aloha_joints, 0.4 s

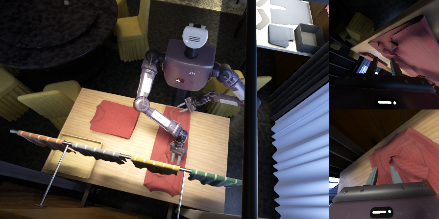R joints 69 5 -112 77 -28 -64 -12, 579 60 890, 81 0 -59, -29 -87 -40, 36. L joints 31 57 -129 127 36 -15 40, 145 17 873, 30 -75 -59, 74 58 -35, 36. Torso joints 820. Base. Camera 881 -11 2265, -45 -6 -89, -22 98 4
[0.544, 1.002, -2.250, 2.223, 0.626, -0.260, 0.706, 0.33, 1.209, 0.088, -1.958, 1.345, -0.481, -1.113, -0.218, 0.33, 0.820, 0.000, 0.000, 0.000]

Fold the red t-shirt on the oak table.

[0.545, 1.003, -2.250, 2.221, 0.626, -0.257, 0.708, 0.33, 1.208, 0.087, -1.959, 1.343, -0.480, -1.113, -0.218, 0.33, 0.820, 0.000, 0.000, 0.000]
